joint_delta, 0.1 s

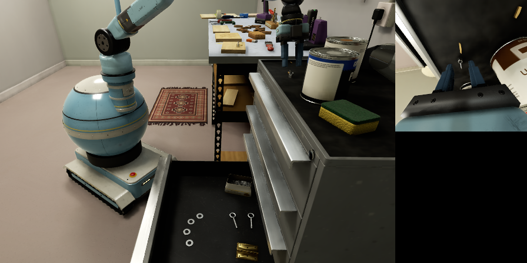R joints -6 54 1 46 -17 68 64, 1080 49 648, 24 -23 -94, 79 61 5, 36. Camera 1328 -827 879, -52 69 -51, 80 59 -1

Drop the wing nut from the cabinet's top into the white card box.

R504510498503501487501500
